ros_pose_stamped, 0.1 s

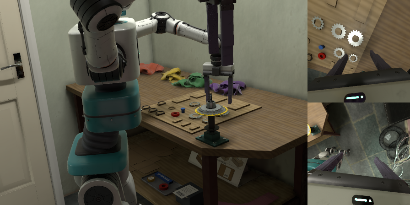R 333 -426 460, 0 0 -100, 0 -100 0, 128. L 484 290 98, -1 0 -100, 88 -47 -1, 89. Base. Camera 136 -1299 650, 4 95 -32, 99 -6 -8
right_pose: {position: {x: 0.3327, y: -0.4255, z: 0.4603}, orientation: {x: 1.000, y: 0.000, z: 0.001, w: 0.000}}
right_gripper: {position: 0.1280}
left_pose: {position: {x: 0.4845, y: 0.2901, z: 0.0981}, orientation: {x: -0.858, y: -0.514, z: 0.004, w: 0.004}}
left_gripper: {position: 0.0885}
base: {forward: 0.0000, left: 0.0000, turn_left: 0.000}

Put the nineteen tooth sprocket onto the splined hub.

right_pose: {position: {x: 0.3327, y: -0.4256, z: 0.4604}, orientation: {x: 1.000, y: 0.000, z: 0.000, w: 0.001}}
left_pose: {position: {x: 0.4972, y: 0.3248, z: 0.0701}, orientation: {x: -0.858, y: -0.514, z: 0.001, w: 0.004}}
base: {forward: -0.0001, left: 0.0000, turn_left: 0.000}
